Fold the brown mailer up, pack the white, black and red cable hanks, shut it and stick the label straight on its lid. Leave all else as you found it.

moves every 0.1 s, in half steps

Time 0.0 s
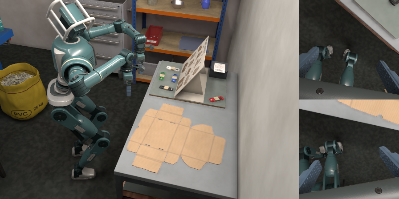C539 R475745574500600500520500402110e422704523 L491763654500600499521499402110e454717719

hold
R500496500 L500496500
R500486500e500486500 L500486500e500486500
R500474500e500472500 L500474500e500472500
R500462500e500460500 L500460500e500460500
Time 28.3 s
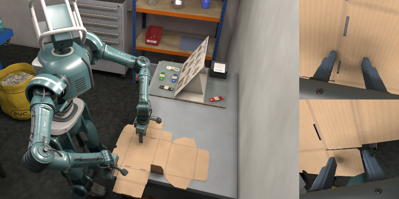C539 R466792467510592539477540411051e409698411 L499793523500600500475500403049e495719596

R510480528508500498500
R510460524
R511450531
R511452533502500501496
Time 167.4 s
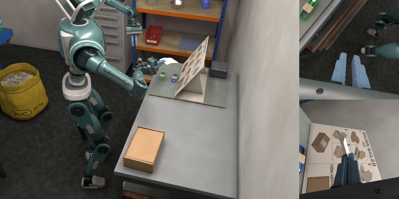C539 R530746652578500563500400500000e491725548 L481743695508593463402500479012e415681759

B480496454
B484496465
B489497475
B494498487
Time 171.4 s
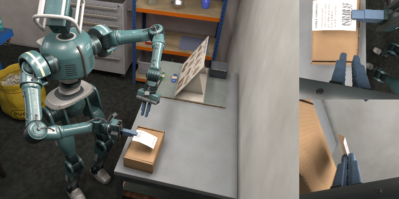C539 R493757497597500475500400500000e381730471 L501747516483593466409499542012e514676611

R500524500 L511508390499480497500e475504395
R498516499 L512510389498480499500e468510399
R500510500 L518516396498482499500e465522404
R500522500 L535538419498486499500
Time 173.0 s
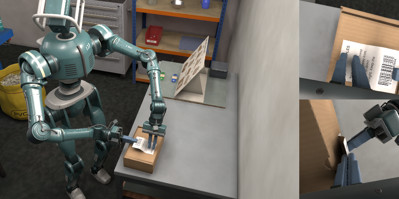C539 R492769497597501475501400500000e382735475 L511774490490592463404500528012e504698580

R500498500501500498510
R500496500501500498514
R500496500
hold
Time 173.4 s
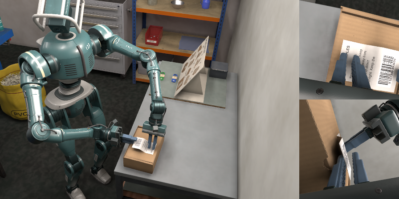C539 R492768497597500475500400500014e382735475 L511774490490593463404500528012e504698579

hold
R496500500
R467498507
R434494517500500500507 L499512502
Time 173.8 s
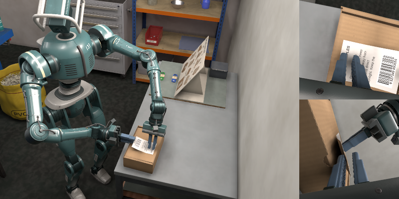C539 R488768499597500475500400500014e380735474 L511774490490592463404500528011e504698579

R416486521e440492481 L494494503e502486501
R420474518500500500515e442484480 L483478507
R424464518e444480481 L464476512
R429462518 L447492519
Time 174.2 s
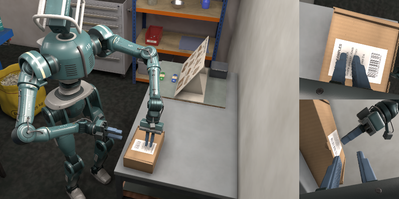C539 R473764502597500475500400500030e368733470 L507771491489593464404500528012e505693581

R455476512 L456522515
R483492502 L478538506
R500500500 L495534502
L497514501
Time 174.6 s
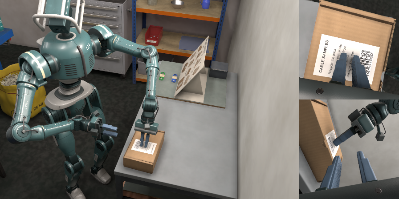C539 R467760504597500475500400500030e363731469 L501774493490592463404501528012e506693582

L494496503
L486476506
L465474511e501466503
L449490515
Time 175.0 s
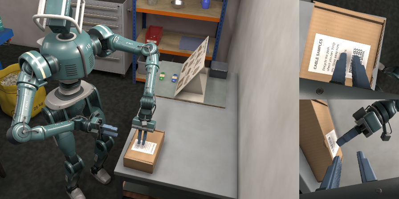C539 R467760504597500475500400500030e363732469 L496771494489593464404500528012e506690583

L457524513
L478540506
L494532503
hold
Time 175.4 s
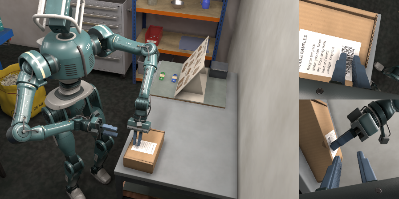C539 R467760504597500475500400500030e363731469 L492774495490592463404501528012e506689582

hold
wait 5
R504502497
hold
hold
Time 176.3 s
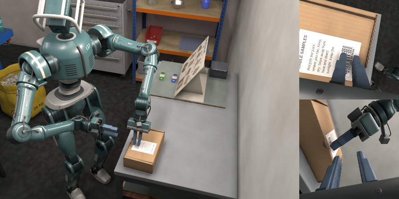C539 R467760504597500475500400500030e363732470 L492774495490592463404501528012e506689582

R501502498
hold
L496496503
L497454505e502470508
R500500500 L493416517502500501516e506438526
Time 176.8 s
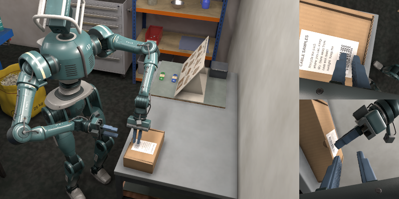C539 R467761503597500475500400500030e363732470 L491769496490593464404500528012e506687583

L485402537
L477412556500500500531
L476420562
L479438552
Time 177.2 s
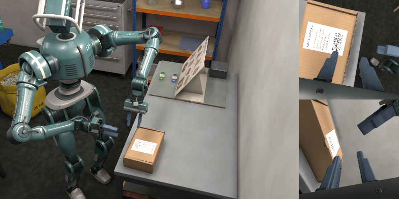C539 R467761504597500475500400500030e363732470 L487750507490592463404501528045e508672594

L488470527
hold
hold
hold
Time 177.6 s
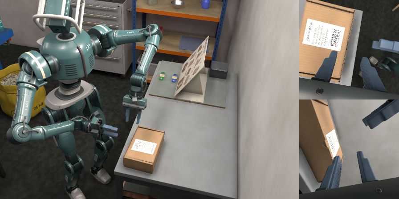C539 R467761504597500475500400500030e363732470 L486748509490593464404500528045e509670597

hold
hold
hold
L500500500
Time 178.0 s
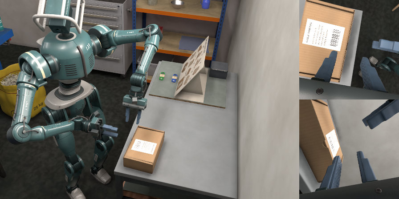C539 R467761504597500475500400500030e363732470 L486748509489593464404500528045e509670597

hold
hold
hold
hold
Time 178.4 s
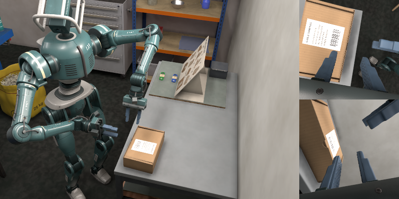C539 R467761504597500475500400500030e363732470 L486748509489593464404500528045e509670597

done
